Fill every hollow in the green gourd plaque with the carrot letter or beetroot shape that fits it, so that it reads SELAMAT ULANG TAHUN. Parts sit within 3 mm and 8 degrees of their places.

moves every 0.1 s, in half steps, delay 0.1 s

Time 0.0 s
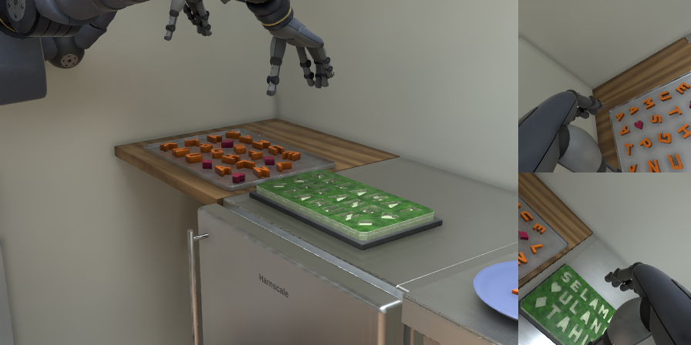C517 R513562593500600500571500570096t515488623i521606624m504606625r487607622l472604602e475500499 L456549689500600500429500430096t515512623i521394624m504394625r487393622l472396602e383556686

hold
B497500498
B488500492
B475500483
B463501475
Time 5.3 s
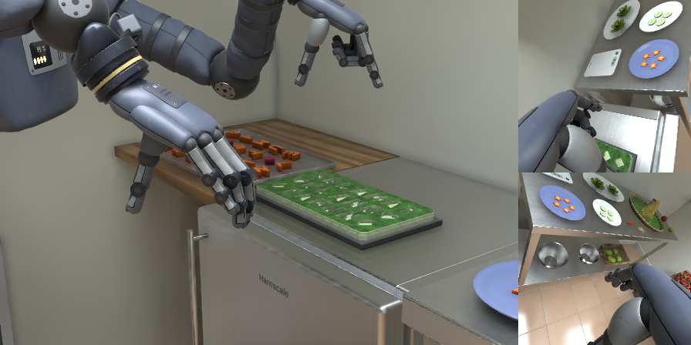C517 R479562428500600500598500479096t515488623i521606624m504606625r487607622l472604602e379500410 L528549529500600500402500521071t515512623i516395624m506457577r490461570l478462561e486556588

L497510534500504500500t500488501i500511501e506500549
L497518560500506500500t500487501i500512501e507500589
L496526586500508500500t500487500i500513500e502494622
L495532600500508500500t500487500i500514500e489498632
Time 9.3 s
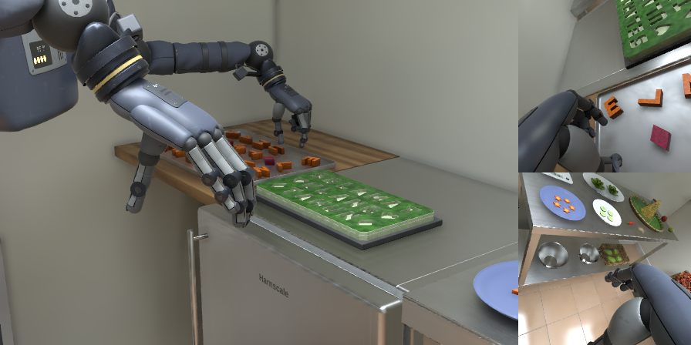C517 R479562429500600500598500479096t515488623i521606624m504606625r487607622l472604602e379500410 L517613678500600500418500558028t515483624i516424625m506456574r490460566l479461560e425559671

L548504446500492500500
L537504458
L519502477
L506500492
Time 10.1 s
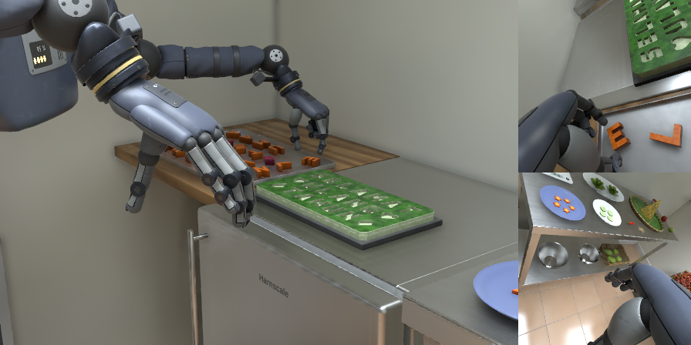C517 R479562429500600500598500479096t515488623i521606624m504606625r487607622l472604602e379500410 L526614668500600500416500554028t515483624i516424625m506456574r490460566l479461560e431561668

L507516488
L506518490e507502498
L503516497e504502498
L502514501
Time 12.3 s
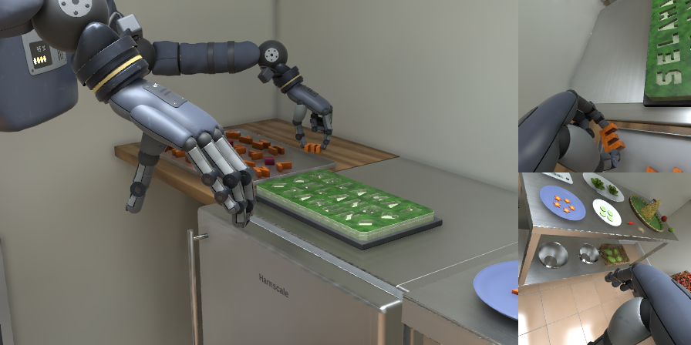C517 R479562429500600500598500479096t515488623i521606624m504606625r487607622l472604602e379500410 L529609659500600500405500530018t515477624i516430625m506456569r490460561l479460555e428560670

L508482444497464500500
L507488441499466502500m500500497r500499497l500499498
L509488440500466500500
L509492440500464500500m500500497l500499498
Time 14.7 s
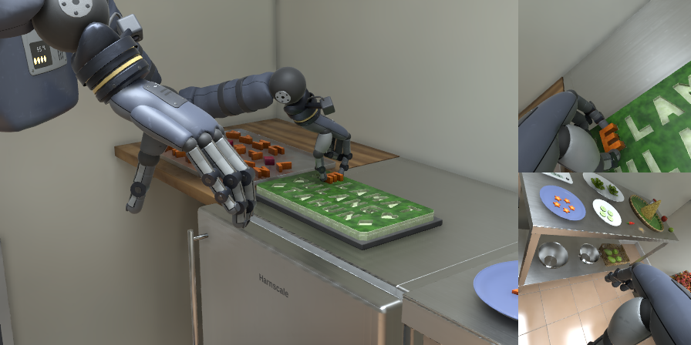C517 R479562429500600500598500479096t515488623i521606624m504606625r487607622l472604602e379500410 L535614618500600500417500444019t515477624i515430625m506455563r490458556l478459551e444583642

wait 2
L500502500t500495499i500504499
Lt501500500i500501500
Lt500502500i500499500
Lt500503500i500497500
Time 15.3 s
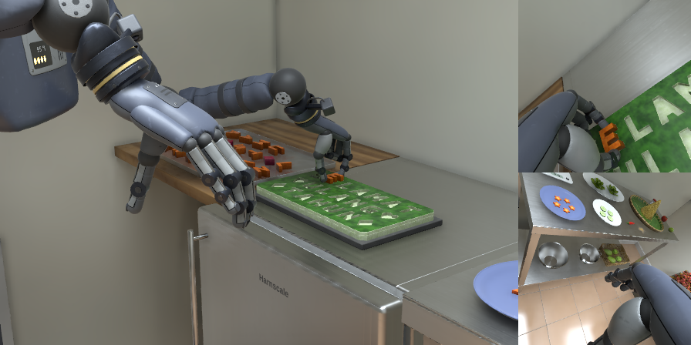C517 R479562429500600500598500479096t515488623i521606624m504606625r487607622l472604602e379500410 L535615618500600500417500444019t515477624i515430625m506455563r490458556l478459551e444583642

L500496500t499503500i500496500
L500490500t500502500
L500478500m500501503r500501502l500501502
L496468505500496500500i500499500m500501507r500501504l501503503
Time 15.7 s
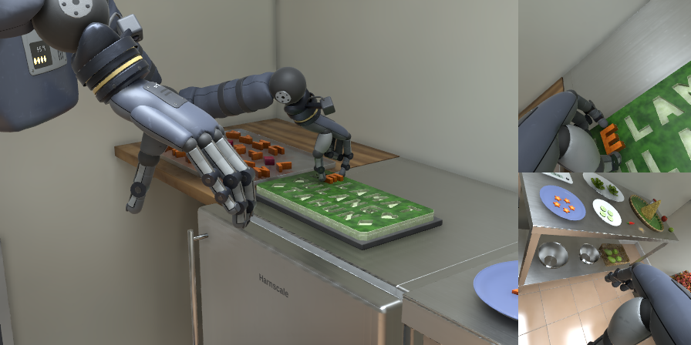C517 R479562429500600500598500479096t515488623i521606624m504606625r487607622l472604602e379500410 L535614618500600500417500444025t515481624i515426625m506455563r490458556l478459551e445583642

L483466527500484500500m500502507l501502505
L469468552500470500500m500500506r500501506l500500504
L455478572500464500500m500500505l500500503
L449488583500462500500r500501505e462492536
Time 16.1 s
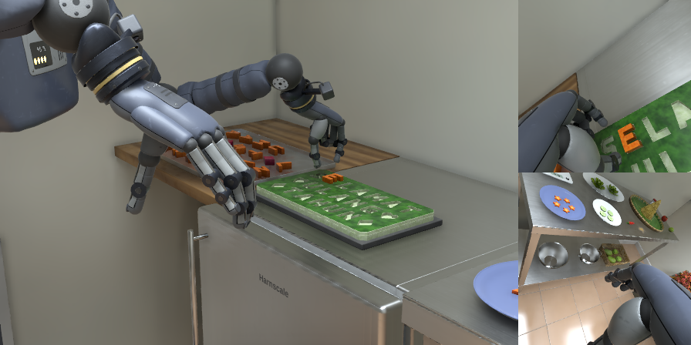C517 R479563428500600500598500479096t515488623i521606624m504606625r487607622l472604602e379500410 L532607624500600500424500435025t515481624i515425625m506457570r490459561l478461556e444582644

L445494587500462500500m500500503r500500502l501500502
L445496587502464501500r500500502
L447498586502464501500l501500502
L448500587502462501500
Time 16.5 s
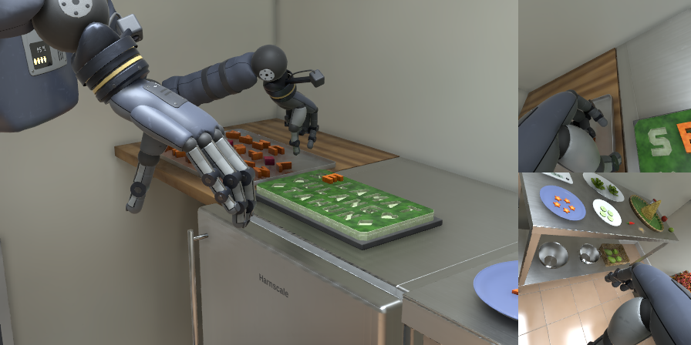C517 R479562429500600500598500479096t515488623i521606624m504606625r487607622l472604602e379500410 L520605642501600499445500416025t515481624i515425625m506457574r490460565l479461558e434580651

L448502587502462501500
L445504587500462500500
L445506587500464500500
L447506586500464503500
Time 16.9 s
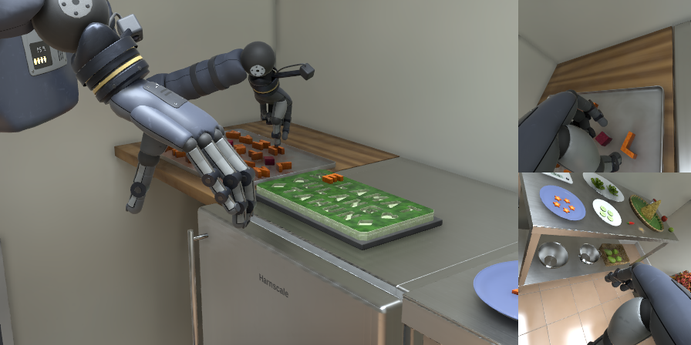C517 R479562428500600500598500479096t515488623i521606624m504606625r487607622l472604602e379500410 L508605661501600500471500404025t515481624i515425625m506457574r490460566l479461559e424580654

L447508586500462503500e468494510
L447512586502462501500
L447514586502464501500
L449518583502464501500
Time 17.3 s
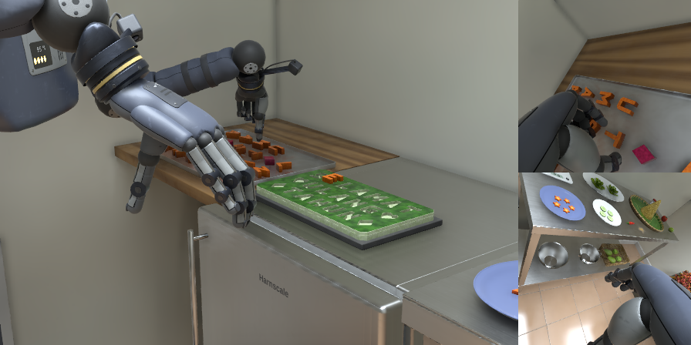C517 R479562429500600500598500479096t515488623i521606624m504606625r487607622l472604602e379500410 L496607679500600499498499400025t515481624i515425625m506457574r490460566l479461559e417579656

L455522572502464501500
L465526557500470500500
L480522533501482498500
L491516514
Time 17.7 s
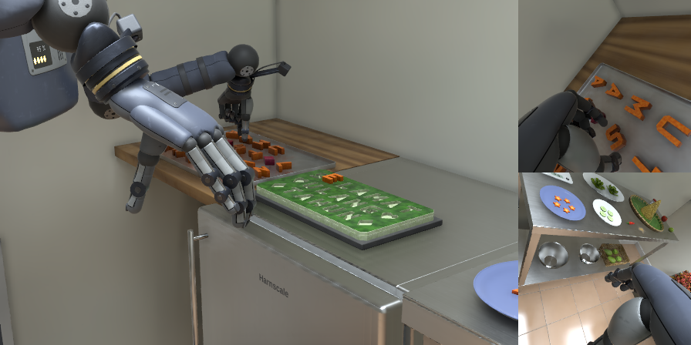C517 R479562429500600500598500479096t515488623i521606624m504606625r487607622l472604602e379500410 L486612695500600499524499403025t515481624i515425625m506457574r490460566l479461559e414580655

hold
hold
hold
L500512500t500502500i500499500
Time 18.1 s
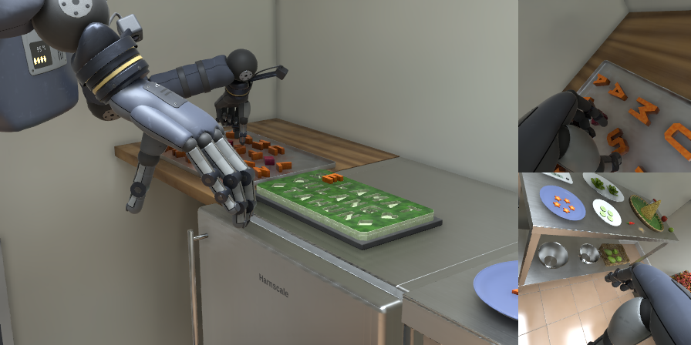C517 R479562429500600500598500479096t515488623i521606624m504606625r487607622l472604602e379500410 L485614697501600500526500404025t515481624i515425625m506457574r490460566l479461559e413581655

L500524500e498500499
L500526500i500499500e498500499
L500518500
L500510500500500500500
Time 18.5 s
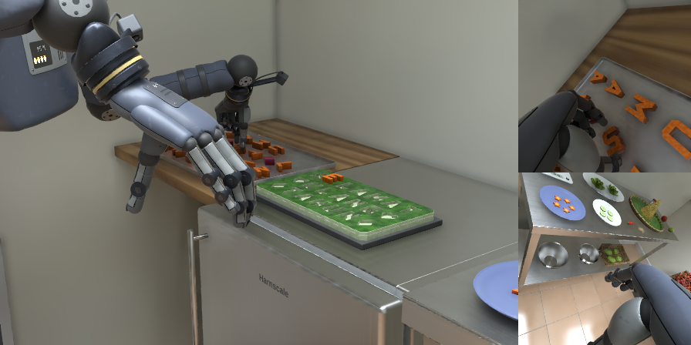C517 R479562429500600500598500479096t515488623i521606624m504606625r487607622l472604602e379500410 L485618697500600500526500404027t515483624i515424625m506457574r490460566l479461559e413581655

hold
hold
hold
L500500500t500495500i500505500
L500502500
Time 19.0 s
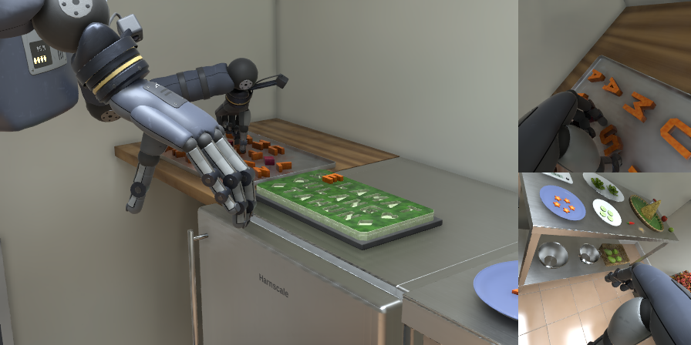C517 R479562429500600500598500479096t515488623i521606624m504606625r487607622l472604602e379500410 L485619697500600500526500404027t515483624i515424625m506457574r490460566l479461559e413581654

Lt500495500i500505500
Lt500496500i500505500
Lt500496500i500505500
L500498500t500499500i500502500
L500486500t500495499i501506499m500500498r500500498l500500498
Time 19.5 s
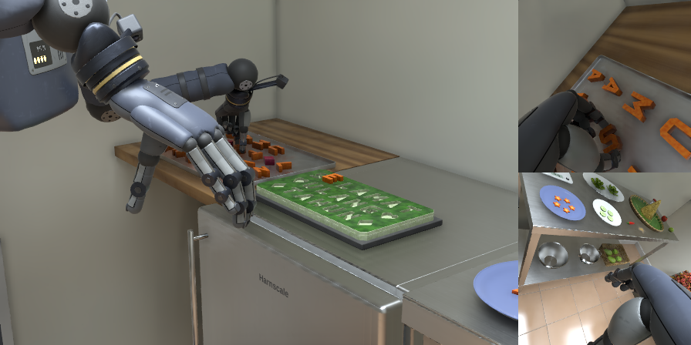C517 R479562429500600500598500479096t515488623i521606624m504606625r487607622l472604602e379500410 L485619697500600500526500404019t515478624i515430626m506457574r490460566l479461559e413581654

L501472498500502500500t500492498i501508498m500500497r500500497
L506462490500516500500m500500497l501500497
L514458477500530500500t501491498i501509498m500500497r500500497l501499497
L527458455500536500500m500500497r500500497
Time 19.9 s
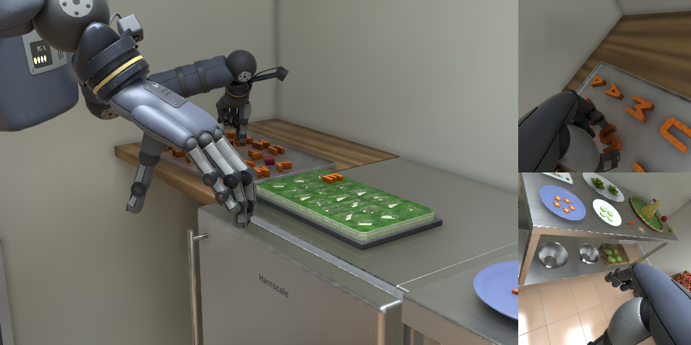C517 R479562429500600500598500479096t515488623i521606624m504606625r487607622l472604602e379500410 L486613695500600500519500402018t515477624i516430625m506457571r490460563l479461557e412580655

L539460434500536500500m500500497l500500498
L550466422500538500500m500500497r500500497l500500498e519490511
L552472419500538500500
L551480417499536502500m500500497r500499497l500499498
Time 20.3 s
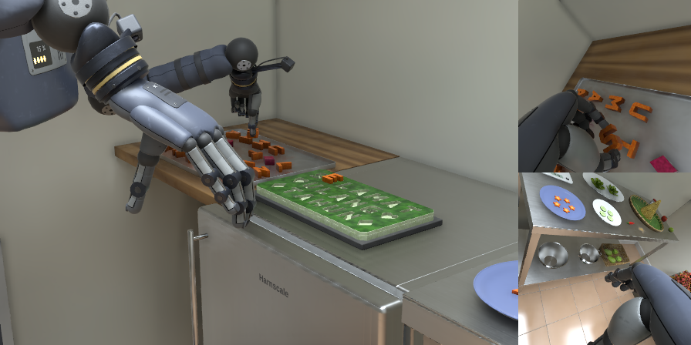C517 R479562428500600500598500479096t515488623i521606624m504606625r487607622l472604602e379500410 L495605681500600500491500400018t515477624i516430625m506457568r490460560l479460554e413578658

L551484417499536502500
L551488417498538499500m500500497r500499498l500499498
L551492417498538499500
L552494416498538499500e539496496
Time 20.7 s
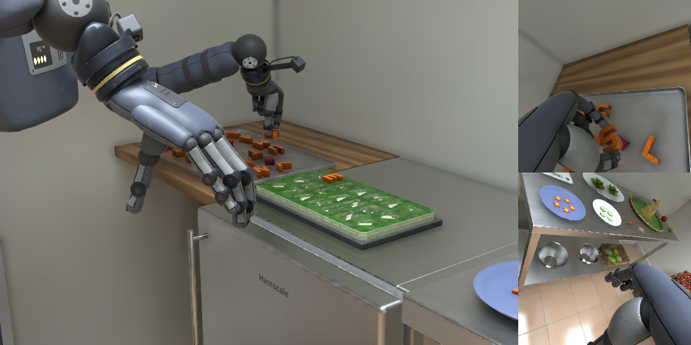C517 R479562429500600500598500479096t515488623i521606624m504606625r487607622l472604602e379500410 L506602663500600500464500407018t515477624i516430625m506457565r490459558l478459552e421577658

L552498416498538499500m500499499r500499499l500499499
L552502416498536499500
L551506417500536500500
L551512417500538500500m500499499r499499499
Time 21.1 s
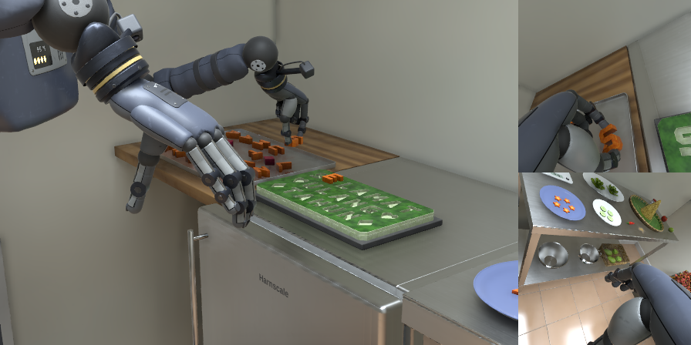C517 R479562429500600500598500479096t515488623i521606624m504606625r487607622l472604602e379500410 L518602645500600500440500420019t515477624i516430625m506456563r490458557l478458551e430577656

L550520422498538499500
L541528435498534499500
L530534452498530499500
L516530472498518499500
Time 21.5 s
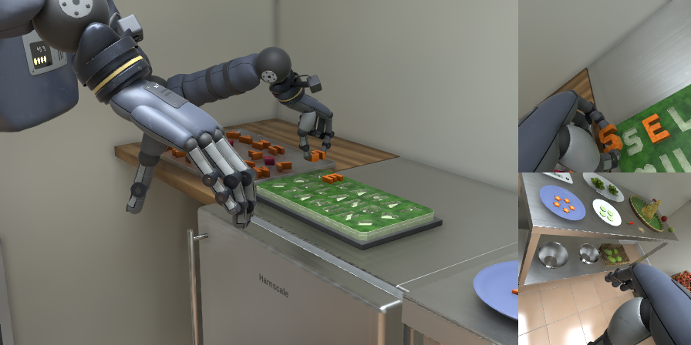C517 R479562428500600500598500479096t515488623i521606624m504606625r487607622l472604602e379500410 L528606630500600501420500439019t515477624i516430625m506455562r489458556l478458551e438579651

L506518490
L500508500
hold
hold
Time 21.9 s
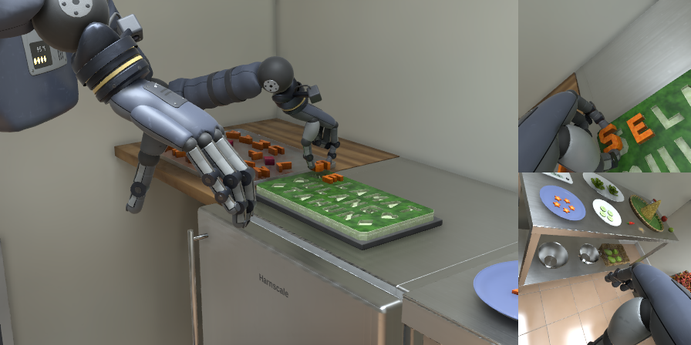C517 R479562429500600500598500479096t515488623i521606624m504606625r487607622l472604602e379500410 L529610627500600500417500444019t515477624i516430625m506455562r489458556l478458551e438580650

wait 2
L500510500
L498522499
L498522499
L498516499
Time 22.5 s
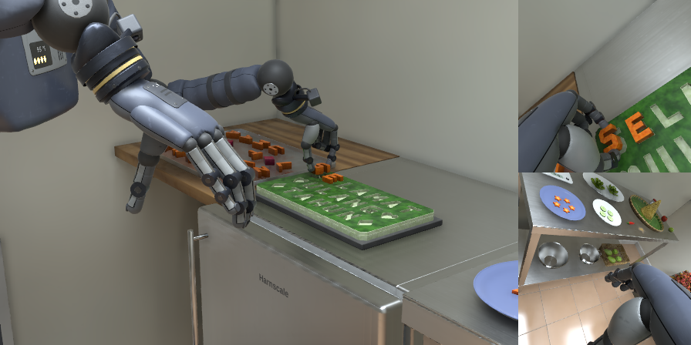C517 R479562429500600500598500479096t515488623i521606624m504606625r487607622l472604602e379500410 L529612627500600500418500443019t515477624i516430625m506455562r489458556l478458551e438581649

hold
L500504500
hold
hold
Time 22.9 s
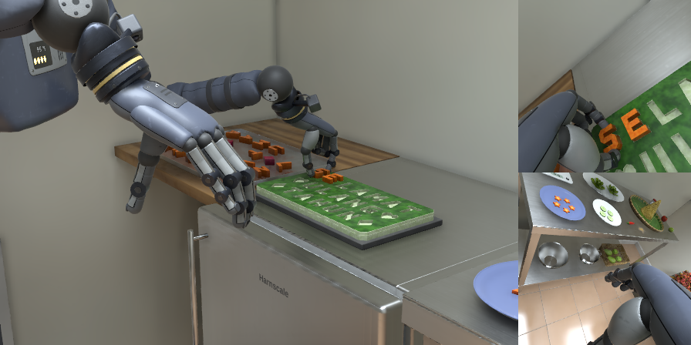C517 R479562429500600500598500479096t515488623i521606624m504606625r487607622l472604602e379500410 L529614627500600500418500443019t515477624i516430625m506455562r489458556l478458551e437581649

Lt501493499i500507499r500499500
L500502500t500498500i500502500r500499500
Lt500501500i500499500r500501500
Lt500502500i501498500r500501500
L500498500t500503500i500496500
